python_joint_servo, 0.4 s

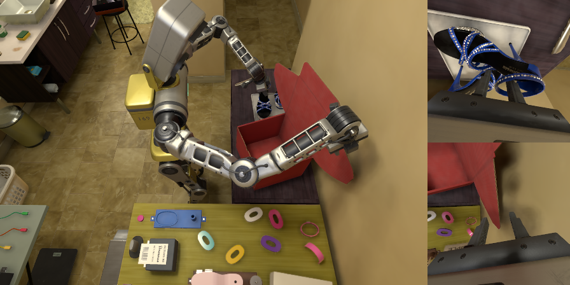R joints 94 37 -54 58 69 -97 -87, 626 -315 440, 44 11 -89, 87 20 45, 46. L joints 88 47 -110 103 55 -67 62, 510 249 138, 40 17 -90, 6 97 21, 34. Torso joints 471. Base. Camera 215 -675 1113, -2 53 -85, 100 -6 -5
right.servo_j([1.634, 0.642, -0.935, 1.016, 1.203, -1.695, -1.519])
right.gripper.move(0.046)
left.servo_j([1.531, 0.829, -1.920, 1.806, 0.963, -1.175, 1.077])
left.gripper.move(0.034)
torso.move(0.471)
base.move(0.000, 0.000, 0.000)

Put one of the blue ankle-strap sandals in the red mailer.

right.servo_j([1.634, 0.643, -0.935, 1.019, 1.203, -1.694, -1.518])
left.servo_j([1.532, 0.830, -1.920, 1.807, 0.963, -1.176, 1.077])
left.gripper.move(0.000)
